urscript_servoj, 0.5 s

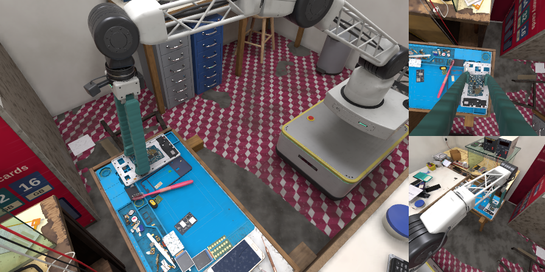R joints 10 55 37 1 81 -9, 1217 -190 789, 13 0 -99, -2 -100 0, 64. Torso joints 177. Camera 1302 332 1435, -37 -54 -76, -81 59 -3
servoj([0.1703, 0.9558, 0.6502, 0.0226, 1.4056, -0.1488])
rq_move(169)
set_torso([0.177])

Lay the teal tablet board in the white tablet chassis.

servoj([0.1693, 0.9561, 0.6532, 0.0221, 1.4028, -0.1480])
rq_move(149)
